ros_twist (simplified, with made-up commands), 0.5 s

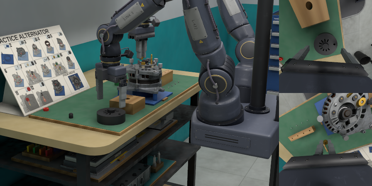R 481 -81 157, 0 0 -100, 30 95 0, 15. L 389 317 86, 0 0 -100, -94 35 0, 110. Base. Camera -387 1596 547, 44 -85 -28, -89 -46 1

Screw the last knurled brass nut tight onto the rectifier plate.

right_twist: {linear: {x: -0.156, y: 0.107, z: 0.055}, angular: {x: -0.01, y: 0.00, z: 0.77}}
right_gripper: {position: 0.000}
left_twist: {linear: {x: 0.000, y: 0.000, z: 0.000}, angular: {x: 0.00, y: 0.00, z: 0.00}}
left_gripper: {position: 0.109}
cmd_vel: {linear: {x: 0.000, y: 0.000}, angular: {z: 0.000}}
